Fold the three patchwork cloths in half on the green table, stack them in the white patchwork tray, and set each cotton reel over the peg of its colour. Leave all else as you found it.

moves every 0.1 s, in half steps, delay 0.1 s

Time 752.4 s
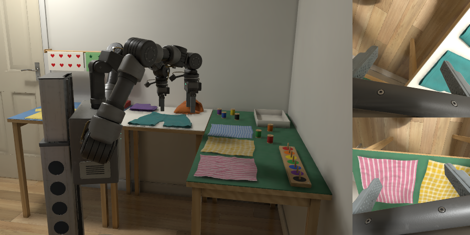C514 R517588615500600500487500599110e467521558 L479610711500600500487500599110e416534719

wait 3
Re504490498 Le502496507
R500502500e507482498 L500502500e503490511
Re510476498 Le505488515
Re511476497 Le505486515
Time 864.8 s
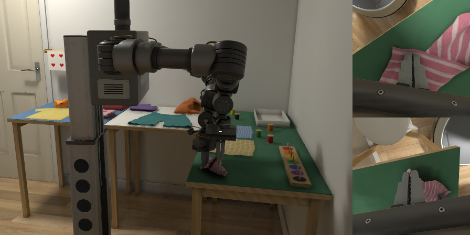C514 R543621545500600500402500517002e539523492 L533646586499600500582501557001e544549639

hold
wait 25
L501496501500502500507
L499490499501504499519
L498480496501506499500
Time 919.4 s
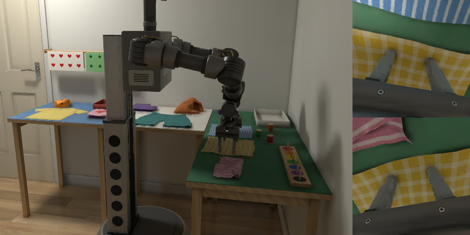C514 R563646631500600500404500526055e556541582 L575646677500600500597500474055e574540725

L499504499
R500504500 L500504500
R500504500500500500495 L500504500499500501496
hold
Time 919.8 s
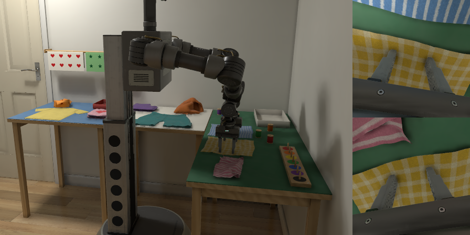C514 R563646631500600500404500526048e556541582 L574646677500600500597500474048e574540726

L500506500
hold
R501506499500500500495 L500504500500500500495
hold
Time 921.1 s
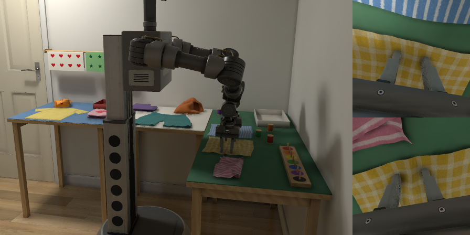C514 R563646631500600500404500526036e556541582 L574646677500600500597500474036e574540726

L503504500
R501506499500500500496 L501504501500500500495
hold
L500506500
R501504499
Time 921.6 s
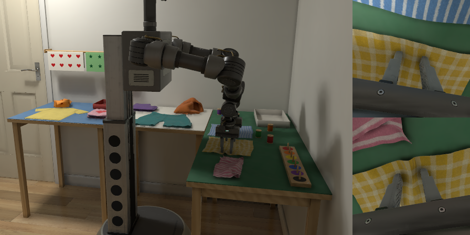C514 R563646631500600500404500526033e556541582 L574646677500600500597500474031e574540726

R501504499500500500495 L500504500499500501496
hold
R500506500
L500506500
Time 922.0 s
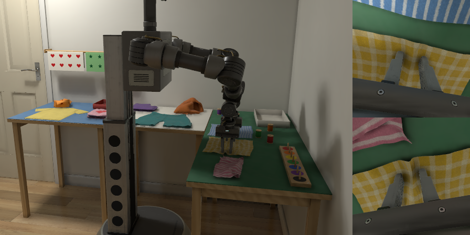C514 R563646631500600500403500526028e556541582 L574646677500600500597500474028e574540726

R500504500500500500495 L500506500500502500495
hold
R501506499
L501504501500500500500
R501506499500500500495 L501504501500500500496
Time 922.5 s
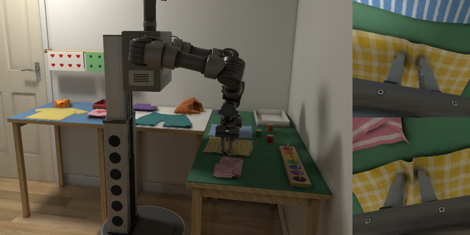C514 R563646631500600500403500526024e556541582 L574646677500600500596500473024e574540726

R501504499
L500506500
hold
R500506500500500500496 L500506500500500500494
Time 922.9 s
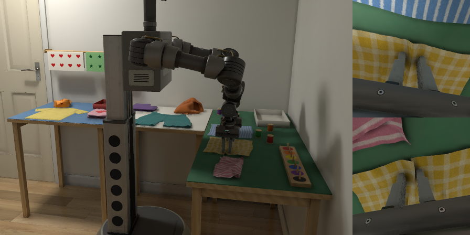C514 R563646631500600500403500526020e556541582 L574646677500600500596500474020e574540726

hold
L501504501
hold
R501506499500500500495 L501506501500500500496
hold
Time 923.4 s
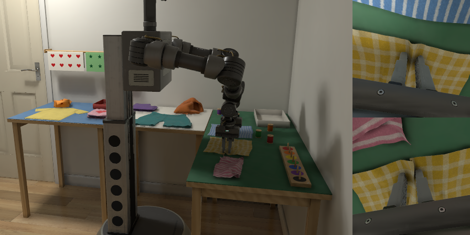C514 R563646631500600500403500526012e556541582 L574646677500600500596500474012e574540726

R501504499
hold
R501506499500500500494 L501504501500500500494
R501506499500500500494 L501504501500500500494
L500506500500500500495
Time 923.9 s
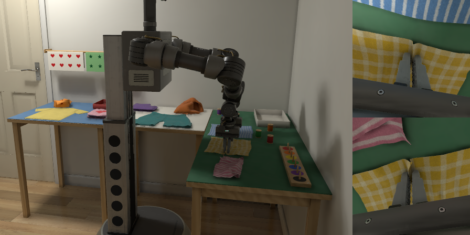C514 R563646631500600500403500526004e556541582 L574646677500600500596500474003e574540726

hold
R500504500
hold
R501506499
L500504500
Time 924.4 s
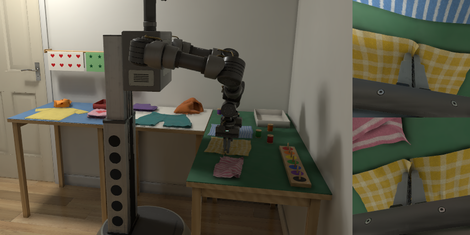C514 R563646631500600500403500526004e556541582 L574646677501600500597500474002e574540726

hold
L500506500
R501504499
hold
R501506499
hold
L500504500
hold
L500506500
R501504499
hold
R501506499
L500504500
hold
L500506500
hold
R501504499
hold
R501506499
L500504500
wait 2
L500506500
R501504499
hold
R501506499
hold
L500504500
hold
L500506500
hold
R501504499
hold
R501506499
L500504500
hold
L500506500
hold
R501504499
hold
R501506499
L500504500
hold
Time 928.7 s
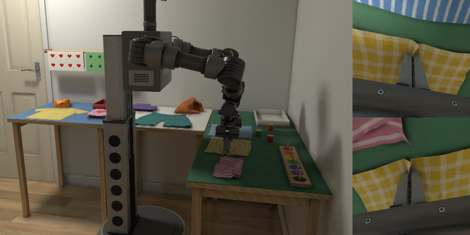C514 R563646631500600500403500526004e556541582 L574646677501600500597500474002e574540726

hold
L500506500
hold
R501504499
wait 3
R500496500 L500494500
R500484500 L499482501
R500472500500500500495 L499470501
R500462500 L499464501500498503500
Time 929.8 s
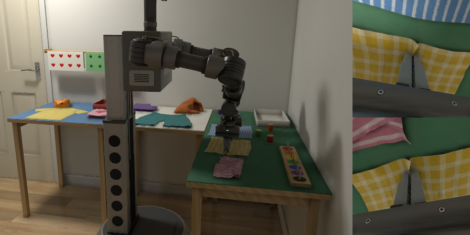C514 R563644631500600500403500526002e556540581 L574643677500600500596500474002e575538727

R499460501500498500500 L497462500
R500462500 L500460500500498500500
R503462500501498501500 L500462500500498500500
R503462500501496501500 L499462499500496500500
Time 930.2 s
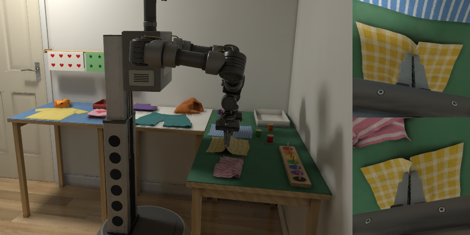C514 R563636631500600500403500525002e557534580 L574636677500600500597500475002e575533728

R501462501 L497462500
R500462500500496500500 L496460499500496500500
R503462500500496500500 L496460502500496500500
R503462500500496500500e501462499 L497462500500494500500
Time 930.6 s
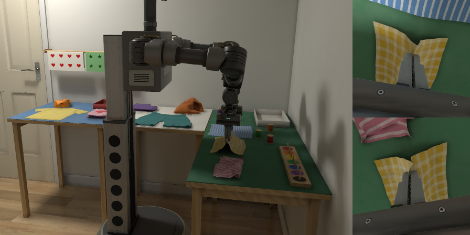C514 R563629631500600501403500522002e557529578 L574628677500600500597500477002e576528729

R503462500500496500500e503464500 L496464502
R500462500500496500500 L494462500500496500500
R494464500499494501500 L490464502500496500500
R490466502 L486464501500494500500e500468503
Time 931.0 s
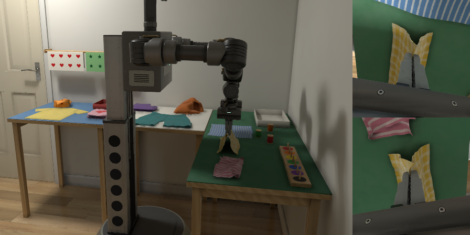C514 R563621631500600501402500520002e557523578 L573621677500600500598500480002e576524731

R482470502500496500500 L478470504
R478474504 L472474504
R469480505 L468482506
R465484506 L465484506
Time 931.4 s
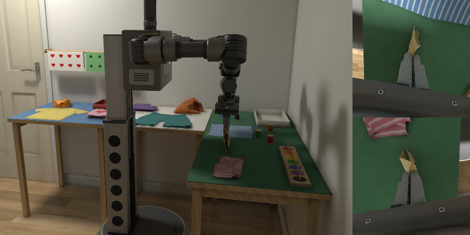C514 R559616632500600501402500518002e557519578 L568616678500600500598500482002e576519731

R464488508 L465488506
R465490506 L463490505
R465490506 L463490505
R463490505 L462490506
